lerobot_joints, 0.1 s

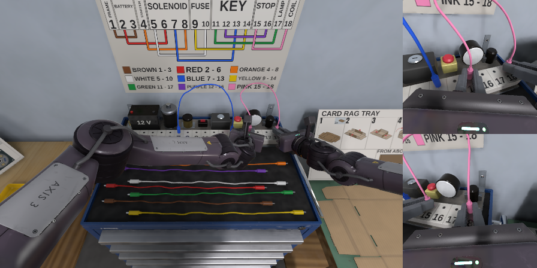R joints 81 62 -120 92 16 -15 -90, 672 -291 53, 89 25 -38, 27 -96 0, 11. L joints 79 -5 -116 63 -6 -44 -65, 671 -183 54, 86 -33 -38, -36 -93 0, 11. Torso joints 831. Base. Head 0 46. Camera 138 -4 583, 70 0 -72, 0 -100 0
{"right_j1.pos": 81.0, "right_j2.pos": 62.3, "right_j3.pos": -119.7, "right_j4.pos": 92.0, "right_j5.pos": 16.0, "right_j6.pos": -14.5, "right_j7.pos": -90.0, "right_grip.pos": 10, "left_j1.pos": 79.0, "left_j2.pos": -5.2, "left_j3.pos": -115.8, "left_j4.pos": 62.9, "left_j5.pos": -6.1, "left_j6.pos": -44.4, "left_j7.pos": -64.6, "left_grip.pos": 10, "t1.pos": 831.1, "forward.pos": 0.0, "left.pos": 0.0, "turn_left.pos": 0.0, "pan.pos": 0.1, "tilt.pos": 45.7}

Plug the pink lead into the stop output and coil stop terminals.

{"right_j1.pos": 80.8, "right_j2.pos": 62.0, "right_j3.pos": -119.6, "right_j4.pos": 91.6, "right_j5.pos": 16.1, "right_j6.pos": -14.4, "right_j7.pos": -89.8, "right_grip.pos": 24, "left_j1.pos": 78.8, "left_j2.pos": -5.4, "left_j3.pos": -116.3, "left_j4.pos": 62.4, "left_j5.pos": -5.6, "left_j6.pos": -44.4, "left_j7.pos": -64.8, "left_grip.pos": 24, "t1.pos": 831.4, "forward.pos": -0.1, "left.pos": 0.0, "turn_left.pos": 0.0, "pan.pos": 0.2, "tilt.pos": 45.7}
